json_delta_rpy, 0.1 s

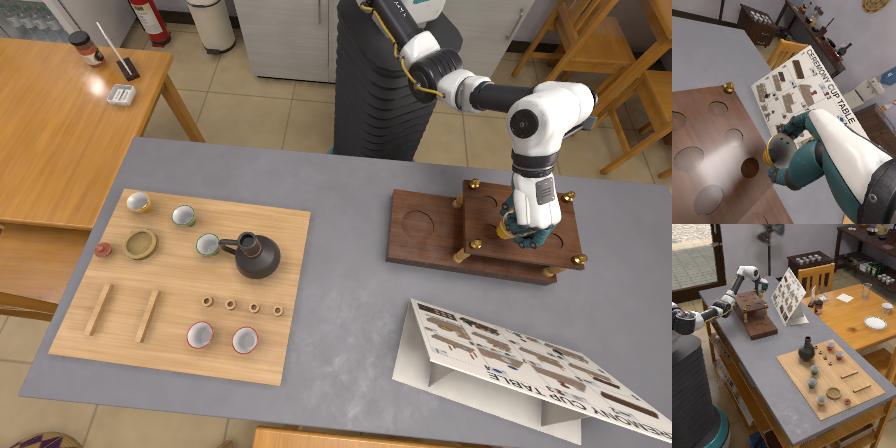R 711 -166 238, 0 -1 -100, 100 -6 0, 44, tips 15 16 124, 23 75 126, 6 74 125, -10 42 56, -22 42 51. Base. Camera 783 -604 791, -36 19 -91, 41 91 3

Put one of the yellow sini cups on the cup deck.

{"arm": {"position": {"x": 4.6, "y": 17.5, "z": -3.6}, "rotation": {"roll": 0.1, "pitch": -0.1, "yaw": 3.1}, "grip": 0.30}}
